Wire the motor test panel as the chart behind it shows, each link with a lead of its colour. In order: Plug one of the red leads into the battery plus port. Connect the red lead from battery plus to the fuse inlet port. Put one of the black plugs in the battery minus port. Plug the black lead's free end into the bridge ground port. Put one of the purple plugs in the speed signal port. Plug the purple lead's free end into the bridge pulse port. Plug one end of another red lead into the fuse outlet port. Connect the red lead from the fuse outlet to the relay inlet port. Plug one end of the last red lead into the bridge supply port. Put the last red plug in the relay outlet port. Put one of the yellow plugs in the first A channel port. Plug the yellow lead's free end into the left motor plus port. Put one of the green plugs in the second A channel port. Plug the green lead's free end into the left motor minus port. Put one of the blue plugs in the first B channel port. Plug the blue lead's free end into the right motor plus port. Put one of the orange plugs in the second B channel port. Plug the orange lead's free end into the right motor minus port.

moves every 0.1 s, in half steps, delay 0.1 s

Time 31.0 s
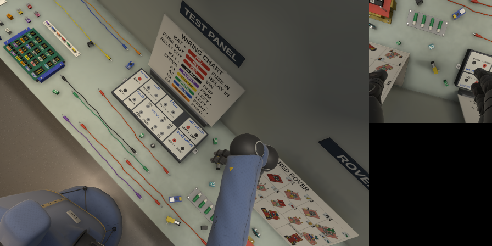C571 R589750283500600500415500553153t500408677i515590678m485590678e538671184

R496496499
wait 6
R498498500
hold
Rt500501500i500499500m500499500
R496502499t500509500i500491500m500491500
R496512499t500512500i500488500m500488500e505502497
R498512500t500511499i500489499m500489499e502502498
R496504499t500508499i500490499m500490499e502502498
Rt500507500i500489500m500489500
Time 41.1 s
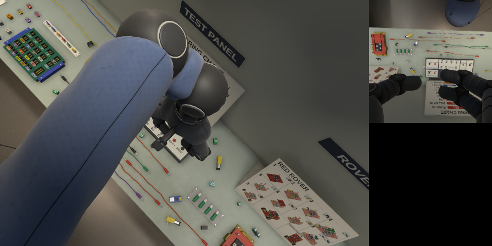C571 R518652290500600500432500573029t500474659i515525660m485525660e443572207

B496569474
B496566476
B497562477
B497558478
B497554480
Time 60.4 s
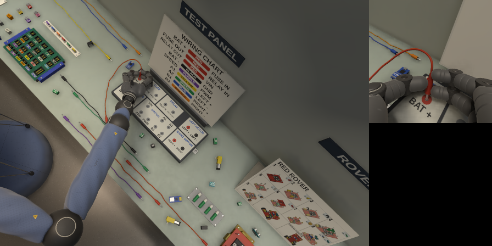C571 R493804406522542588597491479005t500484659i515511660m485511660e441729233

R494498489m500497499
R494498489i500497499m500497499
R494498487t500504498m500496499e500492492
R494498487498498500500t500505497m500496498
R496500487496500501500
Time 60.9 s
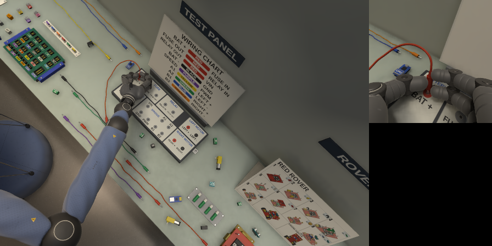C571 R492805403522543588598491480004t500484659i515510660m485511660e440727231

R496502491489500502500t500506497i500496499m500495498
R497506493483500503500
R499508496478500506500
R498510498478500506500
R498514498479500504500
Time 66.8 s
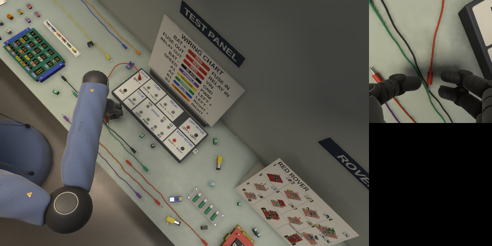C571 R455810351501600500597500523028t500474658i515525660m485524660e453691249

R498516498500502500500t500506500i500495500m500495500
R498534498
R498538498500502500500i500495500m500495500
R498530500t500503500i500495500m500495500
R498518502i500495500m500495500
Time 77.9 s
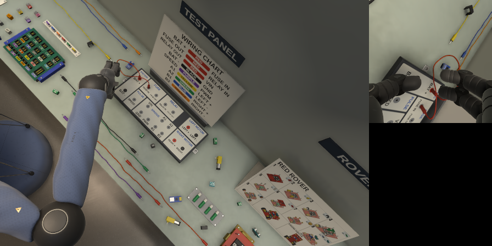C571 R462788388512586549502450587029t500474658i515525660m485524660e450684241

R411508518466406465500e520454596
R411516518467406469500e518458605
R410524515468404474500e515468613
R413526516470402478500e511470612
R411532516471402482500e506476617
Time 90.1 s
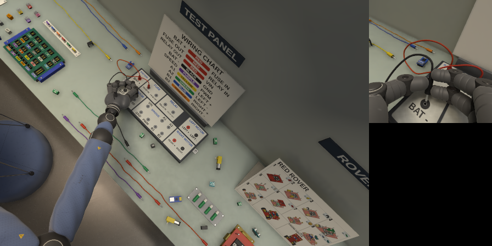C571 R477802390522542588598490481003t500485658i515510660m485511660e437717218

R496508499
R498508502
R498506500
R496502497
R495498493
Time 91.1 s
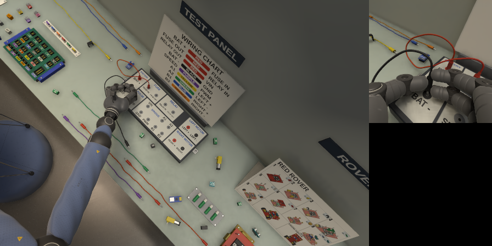C571 R476804387522542588598488481004t500484659i515510660m485511660e436717216

R496502489489500502500
R499504494483500503500
R499508496479500504500e513478515
R499512496477500506500e517476519
R498514498478500506500e516482521
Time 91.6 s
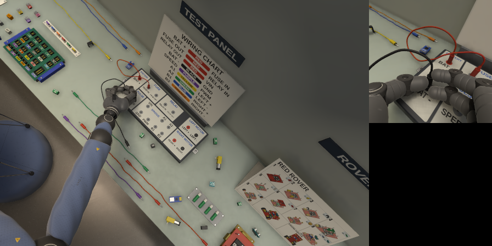C571 R475805385520555581598489483002t500485659i515511659m485507658e437712217

R498518498483500505500e514490523
R498522500485500503500
R498524500487500502500
R498514500492500500500
R496512499
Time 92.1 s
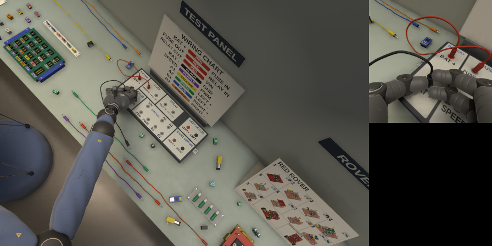C571 R475807384519563575598490484002t500485659i515511657m485507658e440710220

R498504500500500500500
R498494500504500499500
R498488502
R497484504
R497484504
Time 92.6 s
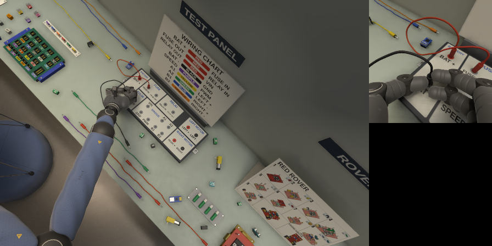C571 R475806384519562576598490484002t500485659i515511660m485507658e439710219

Rt500505497i500495498m500499500
Rt500505497
hold
Ri500496498
Rt500501498i500500499m500504501
Rt500494499i500508500m500512502
Rt500489501i500513500m500517502
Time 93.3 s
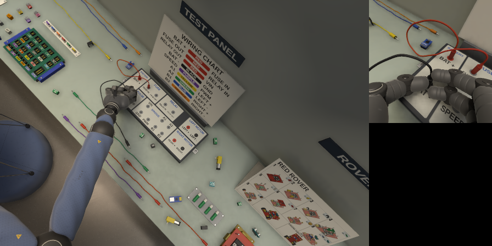C571 R475805384519562576598490484002t500485658i515511660m485508658e439710219

R498496502t500489501i500514500m500514501
Ri500508501
hold
Ri500501500
hold
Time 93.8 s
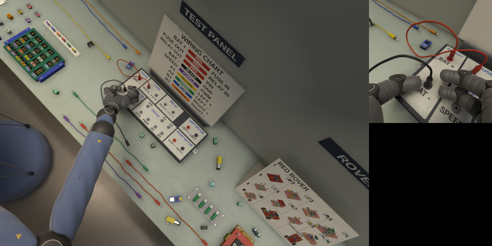C571 R475805384519562576598490484029t500474659i515525660m485524660e439709219

hold
R496496499
R495490495
R494482489
R494464480
R492446470498500500500
R493434452489496496500e483454460
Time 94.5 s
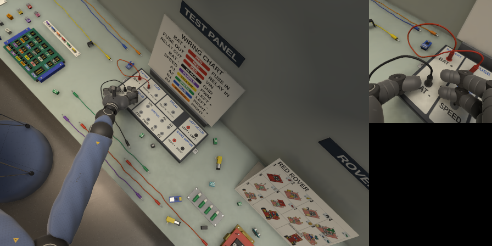C571 R475800381520562576598490483029t500474659i515525660m485524660e437706214

R498432435477488494500
R506450414459478490500
R512474394443470489500
R516500383435464490500e518444524
R519522379430460493500e530448546
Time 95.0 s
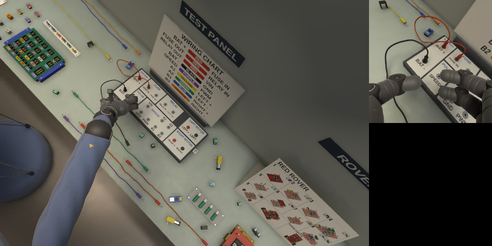C571 R475789362515579560598480502029t500474659i515525660m485524660e435694209

R519544381431458497500e539462560
R515560389436458502500e541478571
R512568407446464506500e539492571
R510564427456472506500e536500566
R505548452471482503500e523506549
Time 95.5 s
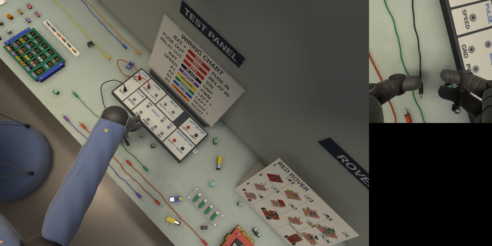C571 R480802330503599514589491545029t500474659i515525660m485524660e442686221

R501528474484490501500
R498514487490496500500
hold
hold
hold
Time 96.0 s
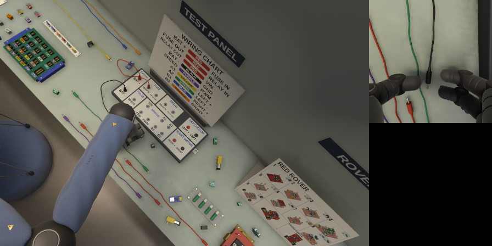C571 R481810323500600500584500554029t500474659i515525660m485524660e445687228

R496518499500504500500t500506500i500495500m500495500
R496536499500506500500
R496540499
R498530500500502500500t500503500i500495500m500495500
R498518500t500502500i500495500m500495500
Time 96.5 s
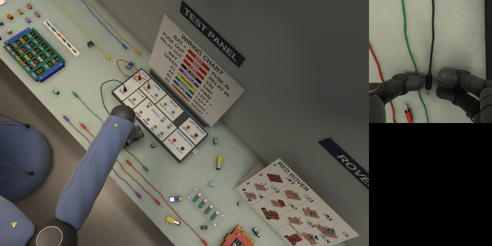C571 R481816323500600500586500552019t500479659i515520660m485520660e446690229

R496508501t500503500i500495500
Rt500503500i500495500m500495500
Rt500504500i500495500m500495500
Rt500504500i500495500
Rt500504500i500495500m500495500
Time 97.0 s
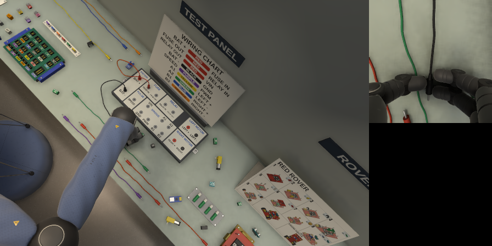C571 R481819322500600500586500551008t500483659i515513660m485513660e446691230

Rt500499500i500495500m500501500
Rt500501499i500499499m500499499
R498500500t500504498i500497498m500497498
hold
Ri500498499
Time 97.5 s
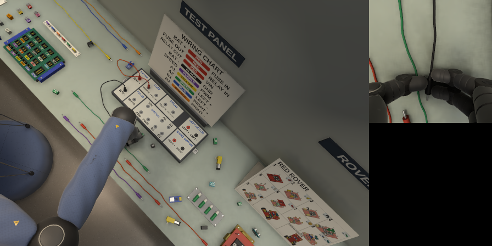C571 R481819323500600500586500551005t500484658i515510660m485512660e446691230

R498492500
R498484502
R499468504504502499500
R500448510509506498500e492480478
R506422522517512497500t500504498i500497499m500496499
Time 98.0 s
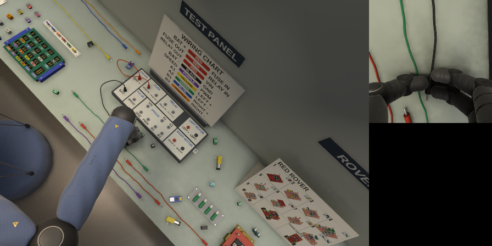C571 R481816323500600501586499551003t500485658i515510660m485511660e445690228

R513400537529518495500
R520392553544526494500
R526390566556534494500t500505497i500496498m500495498e450502409
R530404575567538499500e442514409
R533422582573536502500e448528421
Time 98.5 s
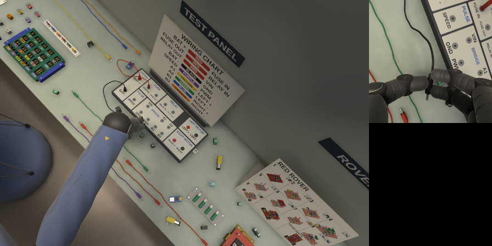C571 R486792335508595530594483529003t500485659i515510660m485511660e437686212

R532464579572532506500
R531502573569528509500
R526532564565524510500
R522552555557520509500
R514566541546514507500e505560515
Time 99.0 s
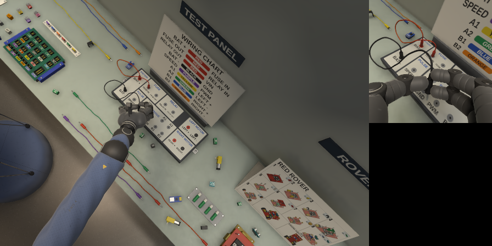C571 R495784357518563575598484490003t500485659i515510660m485511660e428697200

R507568526532510504500
R503556515520506502500
R501542506512504502500
R499524504
R497510504
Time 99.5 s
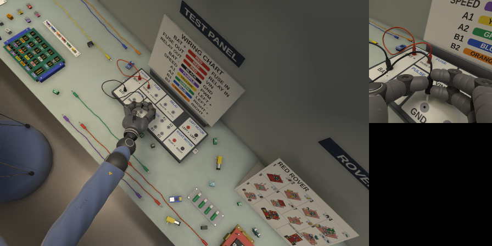C571 R498799363522543587598493479003t500485659i515510660m485511660e430708204

hold
hold
hold
R497500495
R493504493500500498500
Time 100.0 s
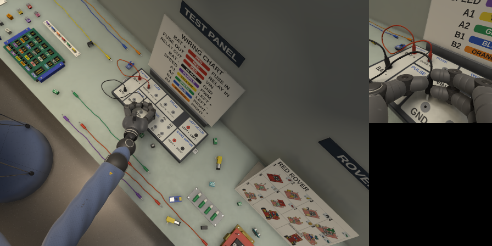C571 R498801364522543588597493479003t500485659i515510660m485511660e430710205

R494506491
R493506493
R494508497
R496508501
R498506502
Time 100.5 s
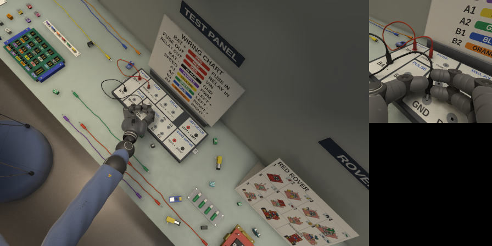C571 R497803362522542588597493479003t500485659i515510660m485511660e429710204

R496502497
R495500493
R496500491
R494500487
R494498487
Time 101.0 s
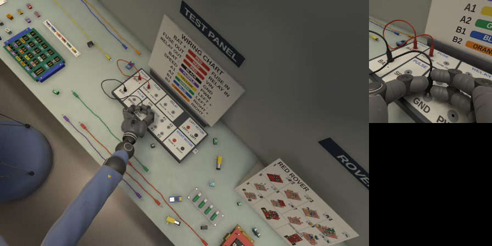C571 R496804361522542588597493479003t500485659i515509660m485511661e429711204

R495498485498500500500
R496500487496500501500
R498504489489500502500
R499506494483500503500
R499508496479500504500
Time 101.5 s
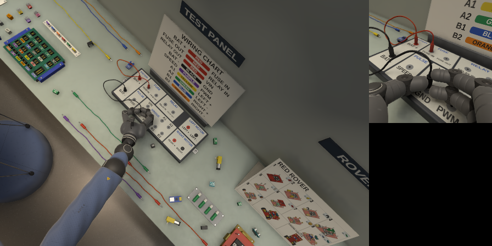C571 R496805358522547586598493479002t500485659i515510660m485508659e428709202

R496510497478500506500
R498514500478500506500e517484519
R498518500481500504500
R497518504485500503500
R497518504489500502500
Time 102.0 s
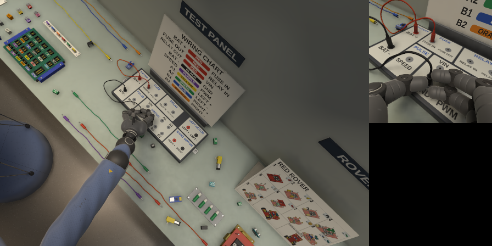C571 R496807357520561577598493480002t500484658i515510658m485506658e431705205

R498518502491500502500
R496514499496500501500
R496506501500500500500
R498496502504500499500
R497490504
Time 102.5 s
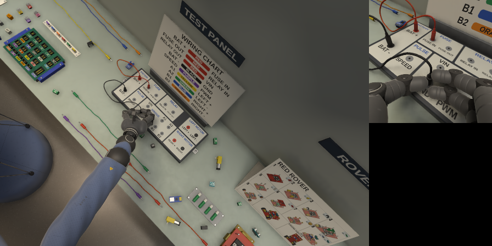C571 R496807357519563575598494480002t500484659i515510658m485506658e432704206

R497486504
R497484506
Rt500506497
Rt500506497
Ri500495498
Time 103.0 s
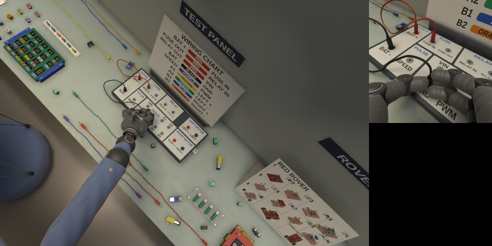C571 R496806357519562576598494480000t500485659i515510660m485506658e431704205

R498496500m500499500
hold
Rt500506497
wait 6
Rt500504497i500497498m500502500
R499494504t500497499i500504499m500509501
Rt500491500i500512500m500517502
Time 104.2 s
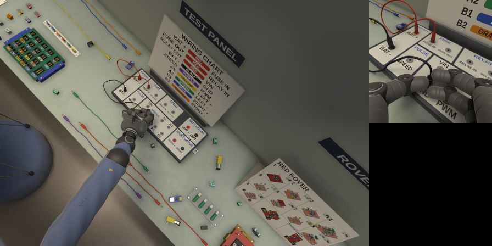C571 R496806357519562576598494480000t500486659i515510660m485506658e431704204

Rt500489500i500514500m500517501
Rm500512501
R496496501
hold
hold
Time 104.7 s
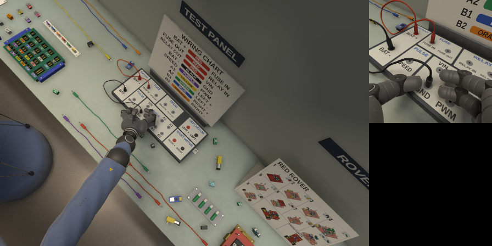C571 R496805357519562576598493480028t500474658i515524660m485524660e431704205

hold
hold
R496494497
R495488493
R494474487
R492458478
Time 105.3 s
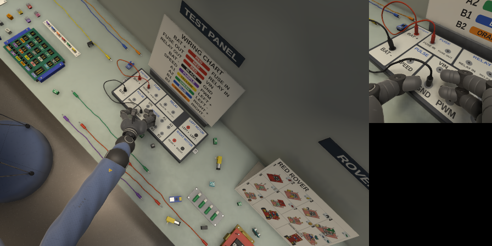C571 R495804356519562576598493480029t500474659i515525660m485525660e430704204

R487442473497496495500
R477432473494488489500
R465438479485474473500
R451454489474458456500
R438476496466442445500e500476498
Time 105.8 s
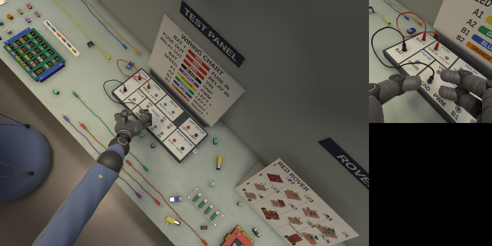C571 R490790350519565574597478495029t500474659i515525660m485525660e425698195

R431492499463432440500e507474505
R427504500461428440500
R427510500460424441500
R427512500462420444500
R427516500463418448500
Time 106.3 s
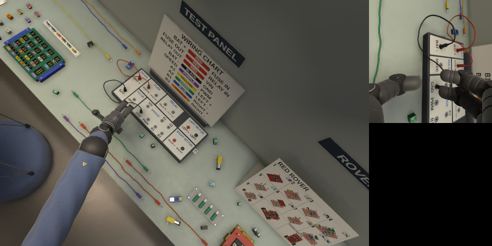C571 R470790348515580559546442567029t500474659i515525660m485525660e427692198

R427516500463416450500e526486534
R426514502464414454500e531480539
R426514502465412459500
R427516500465410461500
R429514501466408465500
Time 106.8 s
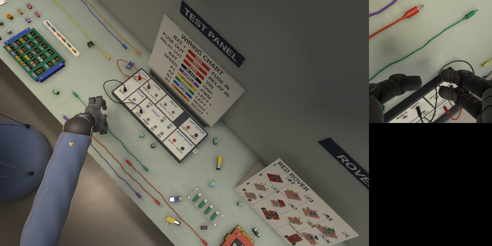C571 R453794348511589543467462587029t500474659i515525660m485525660e433689205

R427516500467408469500e541486563
R427516500469406472500e540480569
R427514500470404476500e539484573
R425516500471402480500e538484579
R427516500470402484500
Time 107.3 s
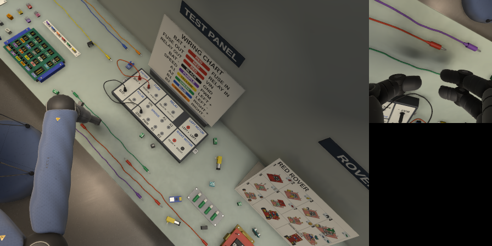C571 R434799347506597525405498531029t500474659i515525660m485525660e442685222

R429516501472404488500
R431518501475406493500e533490594
R435526500478412496500
R443532499482424499500
R455532500485442501500
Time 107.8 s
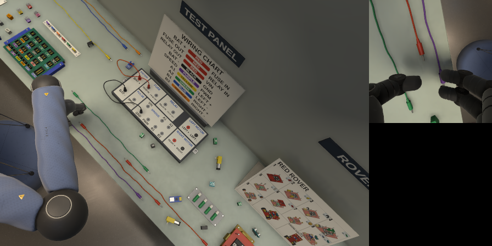C571 R416805346502600506415505447029t500474659i515525660m485525660e452682246

R471520501490462500500
R484510501494480501500
hold
hold
R498500500t500502500i500499500m500499500
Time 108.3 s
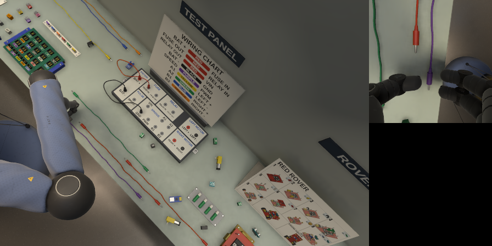C571 R411810346500600500431500428029t500474659i515525660m485525660e454685257

R496518501t500506500i500495500m500495500e500508500
R493534503
R495538503i500495500m500495500
R496530501t500503500i500495500m500495500
R496518499i500495500m500495500
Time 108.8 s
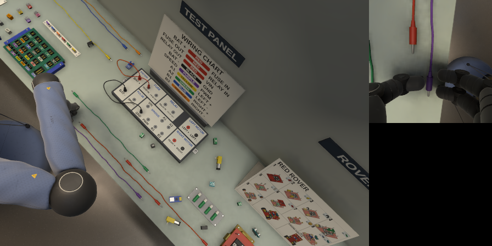C571 R410817346500600499431499428018t500480659i515520660m485520660e455688259

R498508500t500503500i500495500m500495500
Rt500503500i500495500m500495500
Rt500504500i500495500m500495500
Rt500504500i500495500m500495500
Rt500499500i500495500m500499500
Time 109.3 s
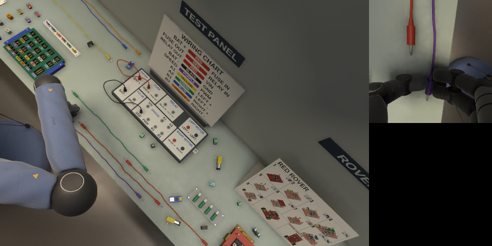C571 R410819346500600500431500428007t500484659i515512660m485513660e455690259

Rt500500499i500499500m500499500
Rt500503499i500498499m500497499
Rt500505498i500497498m500496498
Rt500506497m500495498
Ri500496498
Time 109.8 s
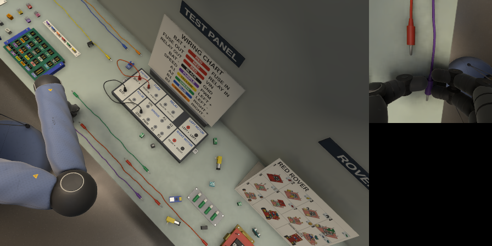C571 R410819346500600500431500428005t500484659i515511660m485512660e455690259

hold
hold
hold
hold
hold
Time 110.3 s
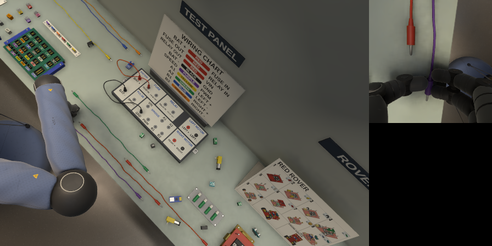C571 R410819346500600500431500428004t500485658i515511660m485511660e455690259

hold
hold
R498492502
R498484502500502500500
R499466506502510500500
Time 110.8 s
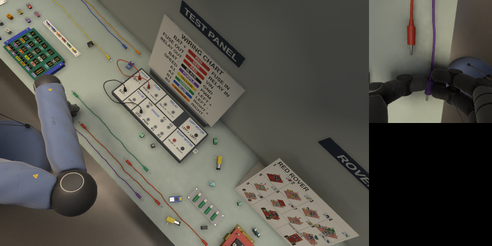C571 R410818346500600500430500428004t500485658i515511660m485511660e455689259

R502448511506522501500
R508420524513544505500
R512398535521568508500e481454427
R516382544524584515500
R519374548526594521500
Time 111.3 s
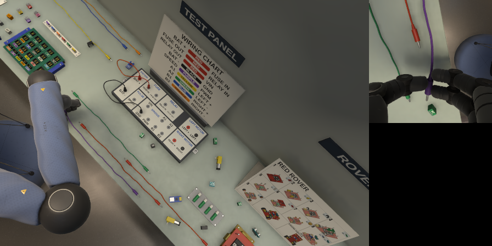C571 R413799352498599512408503461004t500485658i515511660m485511660e453682249

R521374551525596527500
R523372551526596534500e465474418
R523376551525594539500e466478424
R525384548524592543500e467494428
R545418543523588549500e468512431
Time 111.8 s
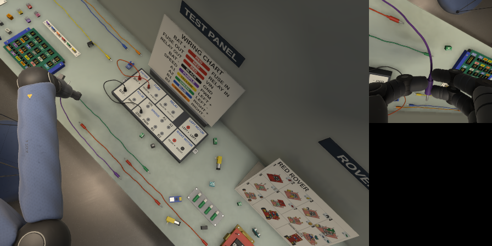C571 R420762368492591541420470552004t500485658i515510660m485511660e444672227

R565464535522586555500
R587510525521586559500
R603546518520584563500
R611564513521580569500
R614566512521576573500e477562461
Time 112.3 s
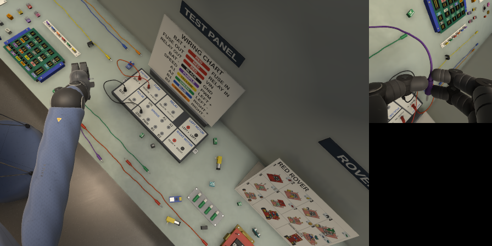C571 R440764375487577562493437577004t500485658i515511660m485511660e439682215

R612566511518572577500
R612566511517568579500
R610568511517562581500
R604570508515556580500
R586570508512544567500
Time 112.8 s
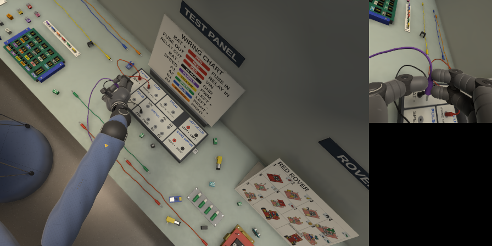C571 R471780378483555582578457546004t500485658i515510660m485511660e437699212

R562572506508532552500e507560528
R540568504507522536500e507546526
R524564503506514523500e504546523
R514550501502508513500e501538516
R508532502501506506500e502524513
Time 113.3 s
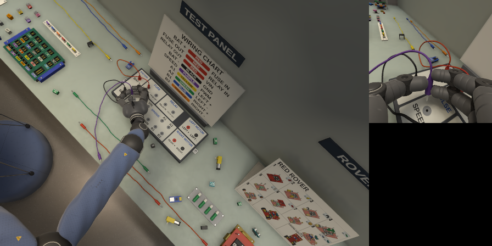C571 R484797380482543588596490524004t500485658i515510660m485511660e438712219

R502512502502504502500
R498502500
R498498500
hold
hold
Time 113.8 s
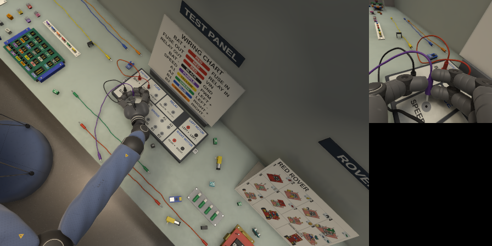C571 R486800380483542589597492522004t500485658i515510660m485511660e438715220

hold
hold
R498500498
R499504494500500502500
R500506492
R499506494
